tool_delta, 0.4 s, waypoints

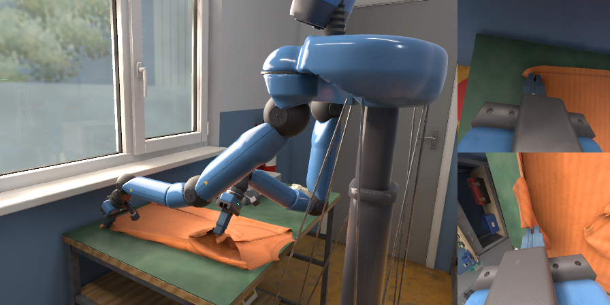R -21 469 1004, -37 81 -46, 36 58 73, 3. L -459 526 1181, -47 82 33, 58 0 82, 3. Base. Camera 546, 0 20 98, 100 -2 0

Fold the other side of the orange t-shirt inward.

R500501499500500500497 L500501500500500500497 B500500500
